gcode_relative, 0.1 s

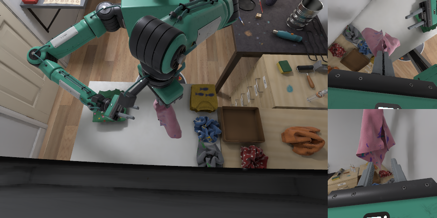R 601 -126 323, 38 90 22, 92 -39 0, 39. L 660 -3 561, 0 0 -100, -83 -56 0, 2. Base. Camera 852 -2 970, -37 1 -93, 6 100 -1

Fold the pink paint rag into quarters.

T1 G91 G1 X8.7 Y2.6 Z-0.1 A-0.1 B0.0 C1.3 S35.5
T2 G91 G1 X0.0 Y0.0 Z0.0 A0.0 B0.0 C0.0 S0.4
